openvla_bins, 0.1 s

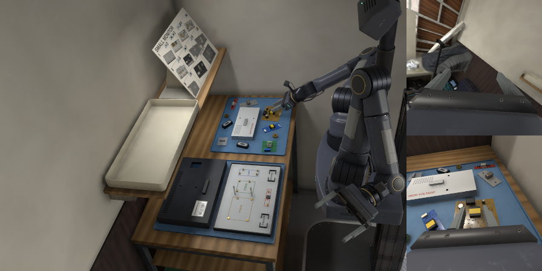R 384 -152 2114, -66 34 67, 34 -66 67, 40. L 379 251 1153, -85 48 -22, -53 -73 44, 110. Base. Camera 1370, -17 -74 -65

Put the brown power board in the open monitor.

126 132 133 128 128 128 93 128 128 128 128 128 128 255 128 128 128
